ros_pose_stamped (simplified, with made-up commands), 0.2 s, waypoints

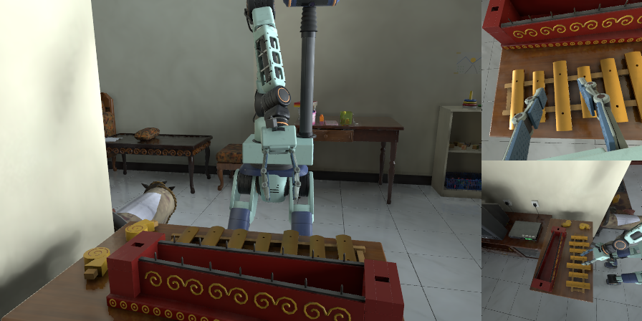R 536 78 888, 56 11 -82, 15 -99 -3, 60. Base. Camera 1478 143 1202, -96 -18 -23, -18 98 -1
pose: {position: {x: 0.5364, y: 0.0782, z: 0.8882}, orientation: {x: -0.953, y: -0.066, z: -0.294, w: 0.036}}
gripper: {position: 0.0604}
base: {forward: 0.0000, left: 0.0000, turn_left: 0.000}

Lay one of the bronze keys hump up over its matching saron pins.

pose: {position: {x: 0.5428, y: 0.0946, z: 0.8486}, orientation: {x: -0.940, y: -0.031, z: -0.340, w: 0.016}}
base: {forward: 0.0000, left: -0.0003, turn_left: 0.000}
